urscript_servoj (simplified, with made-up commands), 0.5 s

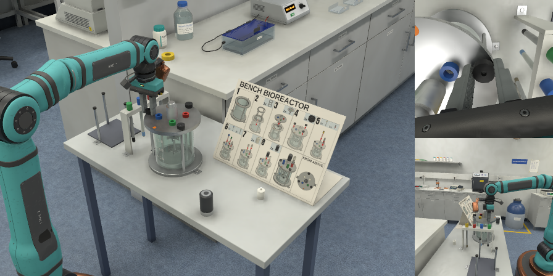R joints -30 -2 102 0 80 2, 554 288 202, 0 0 -100, -48 88 0, 26. Camera -20 -1125 1072, 41 73 -55, 86 -51 -3
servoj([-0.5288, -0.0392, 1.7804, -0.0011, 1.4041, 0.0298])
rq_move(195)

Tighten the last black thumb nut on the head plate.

servoj([-0.5308, -0.0432, 1.7853, -0.0054, 1.3914, 1.3244])
rq_move(255)
